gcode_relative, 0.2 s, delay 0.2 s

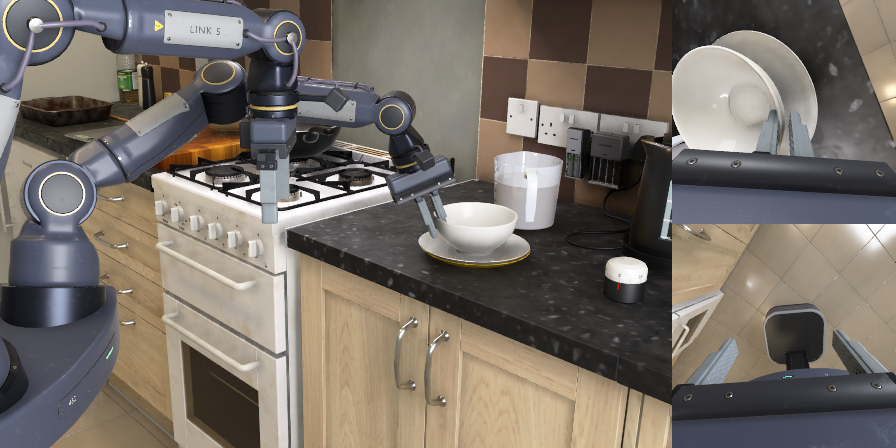R 443 51 1104, 0 0 -100, 0 -100 0, 110. L 689 352 969, 37 -2 -93, -91 -19 -36, 11. Camera 595 -955 1398, -7 95 -31, 100 7 0

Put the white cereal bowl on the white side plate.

T2 G91 G1 X-0.8 Y0.0 Z0.0 A0.0 B0.0 C0.0 S34.5
